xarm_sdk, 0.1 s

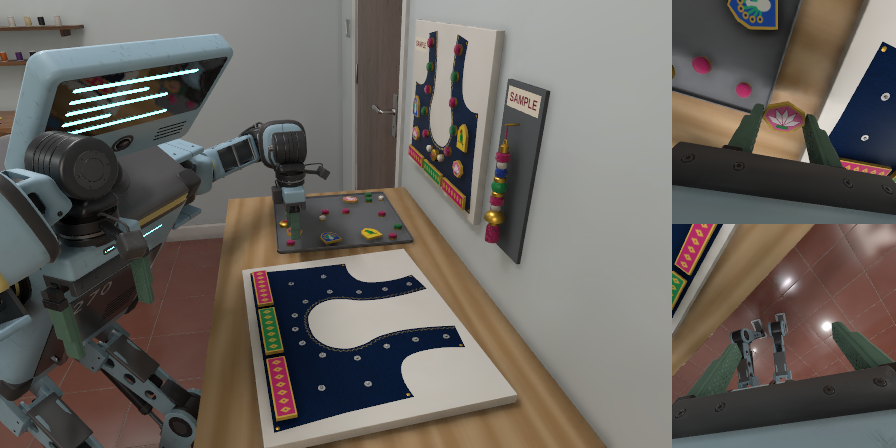R 357 -213 219, 0 0 -100, 0 -100 0, 110. L 334 359 78, 0 0 -100, 58 -82 0, 48. Base. Camera 811 -576 590, -33 84 -43, 93 36 -1
right.set_servo_cartesian([357.4, -212.9, 218.8, 179.9, 0.0, 0.0])
right.set_gripper_position(850)
left.set_servo_cartesian([333.6, 358.7, 78.2, -180.0, 0.2, 35.4])
left.set_gripper_position(373)
base.move(0.0, 0.0, 0.0)

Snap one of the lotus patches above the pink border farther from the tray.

right.set_servo_cartesian([357.6, -213.1, 218.5, 180.0, 0.0, 0.0])
left.set_servo_cartesian([361.0, 312.6, 78.2, -180.0, 0.2, 34.9])
left.set_gripper_position(299)
base.move(-0.1, 0.0, 0.0)
